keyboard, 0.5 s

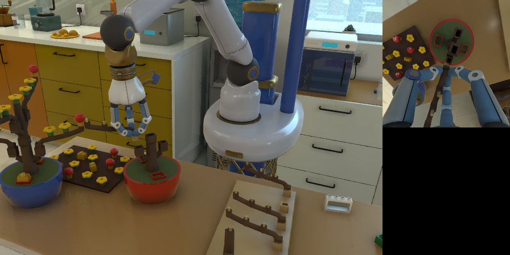R -145 386 804, 6 99 8, 24 7 -97, 8, tips 0 -15 145, 8 7 143, -7 6 143. Base. Camera 585, 1 42 91, 100 -1 0

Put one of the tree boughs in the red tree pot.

> f5 z3 thumb 0 1 -1 index 0 -1 -1 middle -2 0 1
